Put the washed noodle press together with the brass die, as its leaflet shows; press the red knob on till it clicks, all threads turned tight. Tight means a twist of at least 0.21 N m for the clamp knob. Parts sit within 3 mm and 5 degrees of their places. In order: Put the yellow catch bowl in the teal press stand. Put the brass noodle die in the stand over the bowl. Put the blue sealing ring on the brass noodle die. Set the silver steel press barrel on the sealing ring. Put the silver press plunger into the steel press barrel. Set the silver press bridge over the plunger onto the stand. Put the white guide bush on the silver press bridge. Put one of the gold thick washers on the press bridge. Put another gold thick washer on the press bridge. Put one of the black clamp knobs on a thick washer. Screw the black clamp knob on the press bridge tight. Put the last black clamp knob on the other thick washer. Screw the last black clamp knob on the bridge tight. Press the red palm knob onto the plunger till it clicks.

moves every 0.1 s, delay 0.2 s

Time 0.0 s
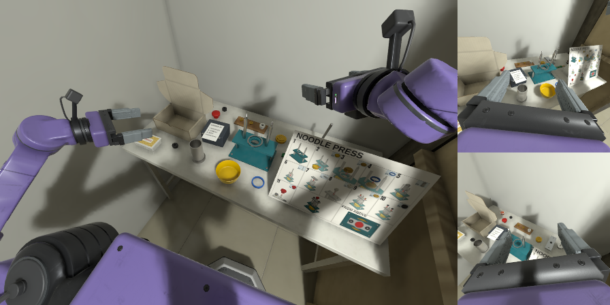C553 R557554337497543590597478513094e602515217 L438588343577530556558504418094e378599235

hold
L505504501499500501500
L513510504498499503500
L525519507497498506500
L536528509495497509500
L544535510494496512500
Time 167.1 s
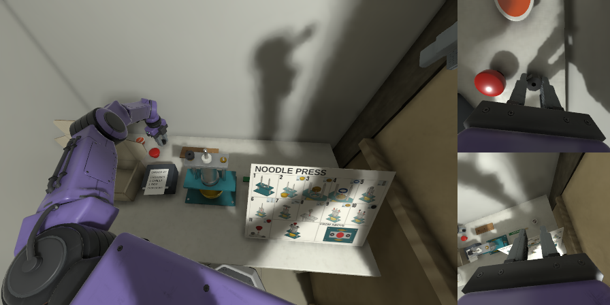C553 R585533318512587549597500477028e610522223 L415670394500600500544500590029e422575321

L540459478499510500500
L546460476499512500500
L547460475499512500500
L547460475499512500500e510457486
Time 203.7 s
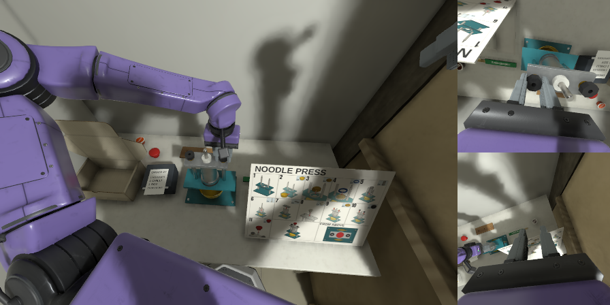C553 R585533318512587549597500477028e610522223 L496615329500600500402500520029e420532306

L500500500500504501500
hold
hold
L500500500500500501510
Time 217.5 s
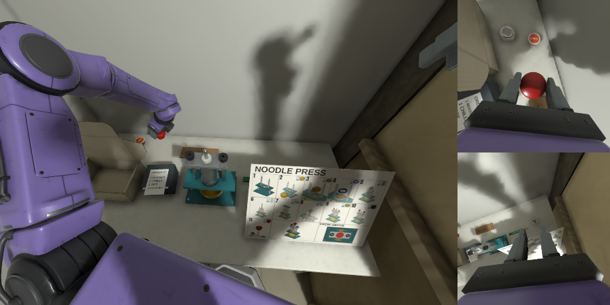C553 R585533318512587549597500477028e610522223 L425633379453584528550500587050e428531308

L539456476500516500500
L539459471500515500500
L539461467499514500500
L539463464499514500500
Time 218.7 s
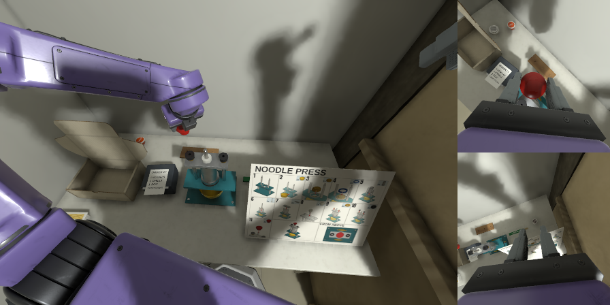C553 R585533318512587549597500477028e611522223 L465593345472584547586500551050e414515281

L535495470499517500500e492516519
L527506479499514499500e497515521
L517515489500509499500e501512521
L511517494e502510518
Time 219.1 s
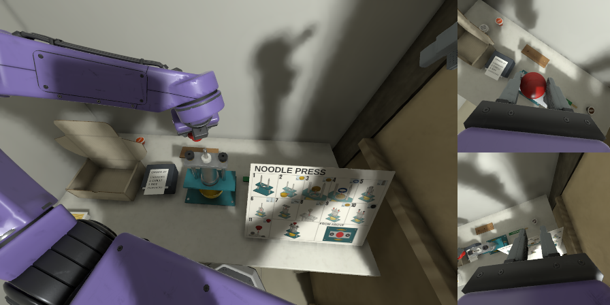C553 R585533318512587549597500477028e610522223 L477587334480584551593501536050e409519285

L506517497e502510516
L503515497e501509513
L501510499
L500506500
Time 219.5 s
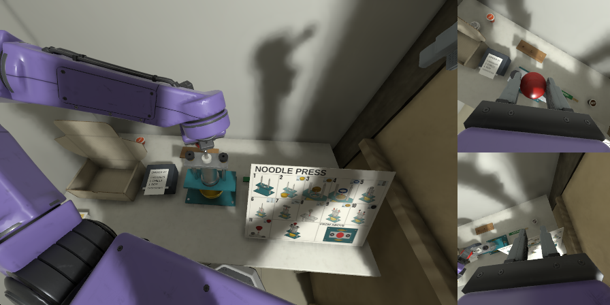C553 R585533318512587549597500477028e610522223 L482593331484584553596500528050e411523291

hold
hold
hold
hold
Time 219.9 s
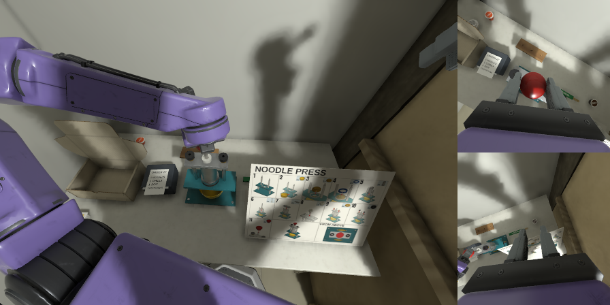C553 R585533318512587549597500477028e611522223 L482596331485584552596500528050e411525293

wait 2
L500501500
L500503500
L499505500
L499507500
L500507500
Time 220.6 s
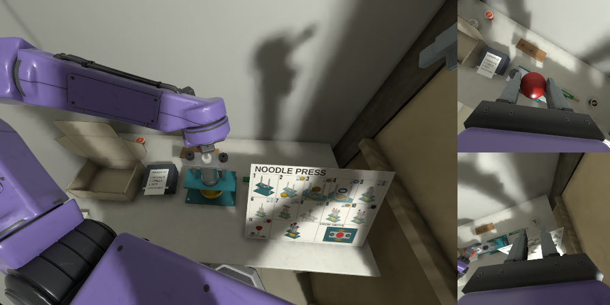C553 R585533318512587549597500477028e610522223 L482596331485584552596500528050e411525293

L500507500
L500507501
L500507502
L500507502
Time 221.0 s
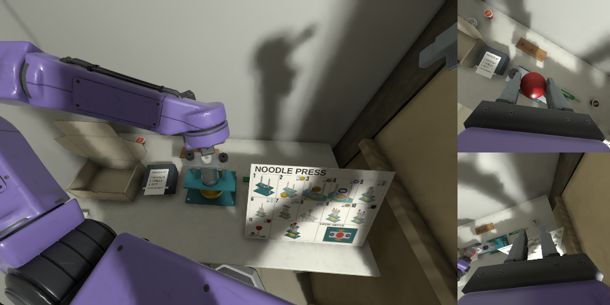C553 R585533318512587549597500477028e610522223 L482598331485584552596500528050e411525294

L500507501
L500507500
L500507500
L500508500
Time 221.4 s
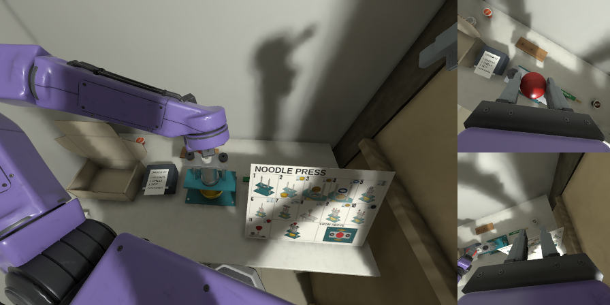C553 R585533318512587549597500477028e610522223 L482601331484584552596500528050e412526296

L500511501
L499513502
L499513502
L500501503499500500500
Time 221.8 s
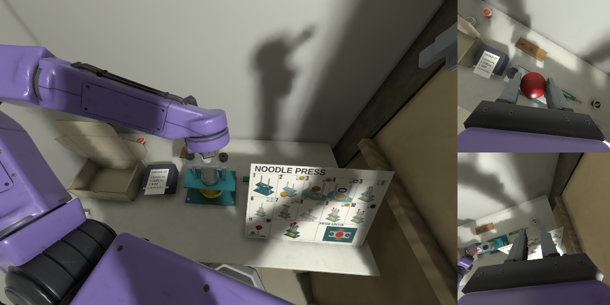C552 R585533318512586549597500477028e611522224 L482602332485583554596500528050e413526297

L499501503
hold
hold
hold
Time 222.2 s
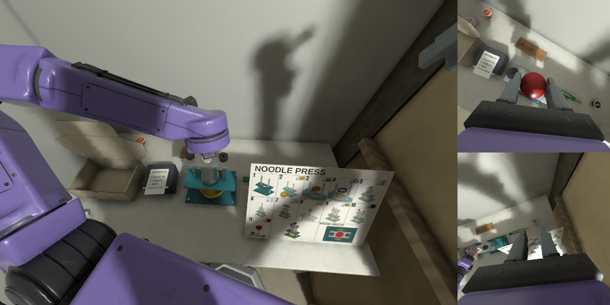C552 R585533318512586549597500477028e611522223 L482602332484583554596500528050e413526297

hold
L500502501499500500500
L499503501499499500500
L499503500499494500500
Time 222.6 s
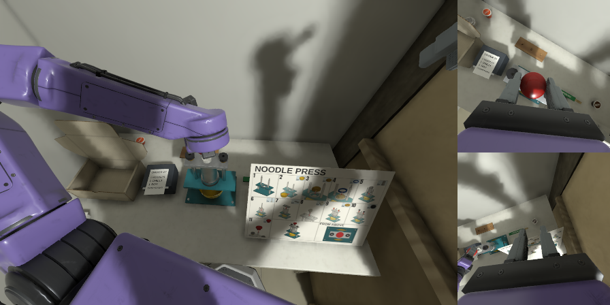C552 R585533318512587549597500477028e610522223 L482601332485583553596500528050e412526296

L499503500499488500500
L499503500499482500500
L498503500499479500500
L498503500499479500500
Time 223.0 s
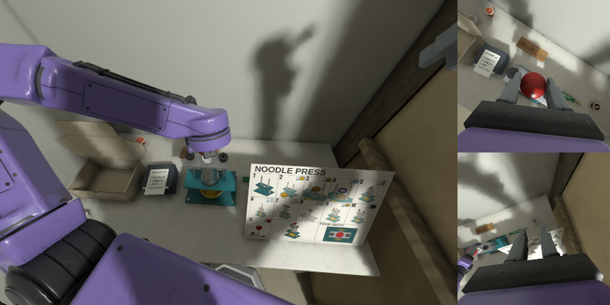C552 R585533318512586549597500477028e611522223 L482601332482583552594499533050e414525297

L498502500500481500500
L498502500500487500500
L499501500500493500512
hold
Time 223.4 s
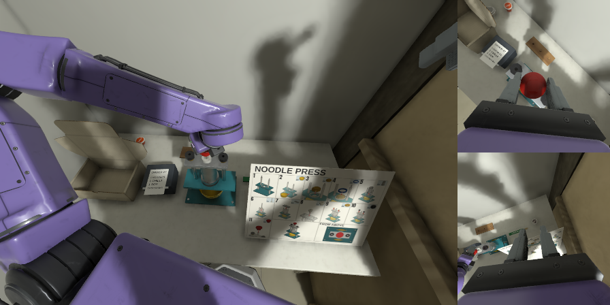C553 R585533318512587549597500477028e610522223 L482602331470584546584500555050e421523299

hold
L499500500500500500500
hold
hold
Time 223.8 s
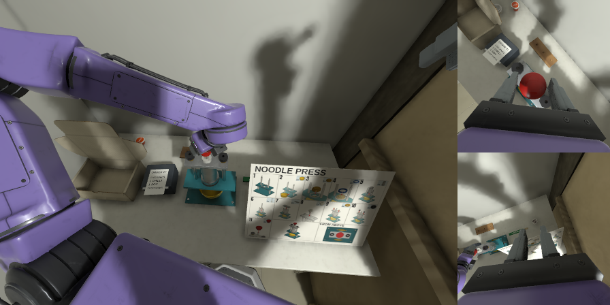C553 R585533318512587549597500477028e610522223 L481602331467584544580500559062e422523299

L500500500
hold
hold
L503494497
L505487494
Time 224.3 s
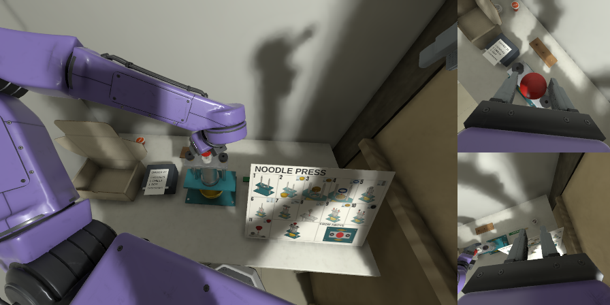C553 R585533318512587549597500477028e610522223 L481602331467584544580500559062e422523299

L507478490
L508471489
L507466490
L505463493
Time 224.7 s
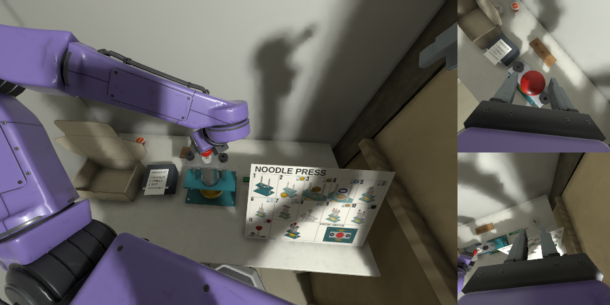C553 R585533318512587549597500477028e610522223 L483598329468584544581500559062e423522297

L502468497
L501475499e496496493
L500485500e497500500
L500492500e498503504
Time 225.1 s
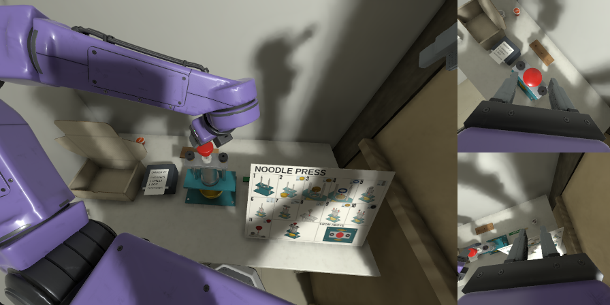C553 R585533318512587549597500477028e610522223 L485586327468584544581500559062e422518292

hold
hold
L500500500
hold
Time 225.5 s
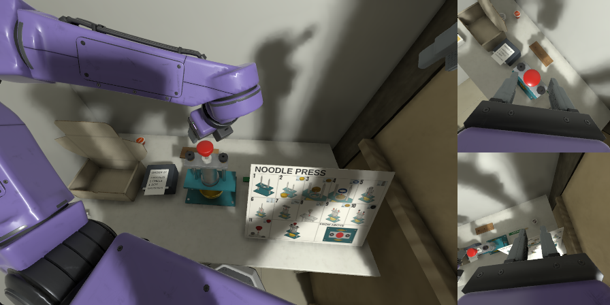C553 R585533318512587549597500477028e611522223 L485582327468584544580500559062e421519293

hold
hold
hold
hold
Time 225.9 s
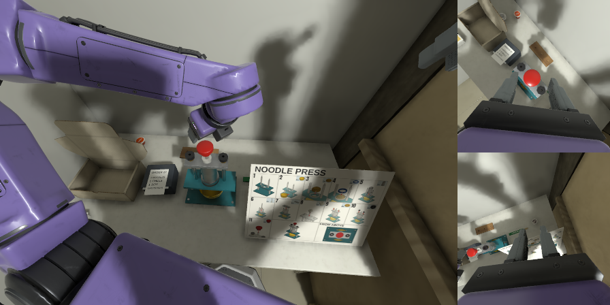C553 R585533318512587549597500477028e611522223 L485582327467584544580500559062e421519293

hold
hold
hold
hold
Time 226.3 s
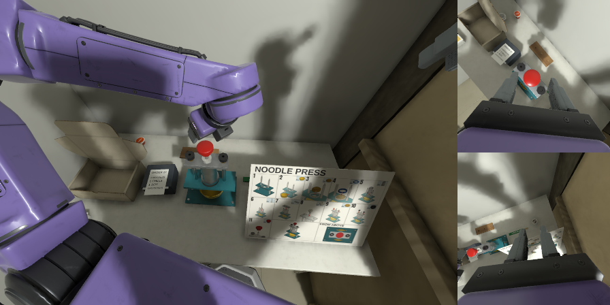C553 R585533318512587549597500477028e611522223 L485582327467584544580500559062e421519293

done
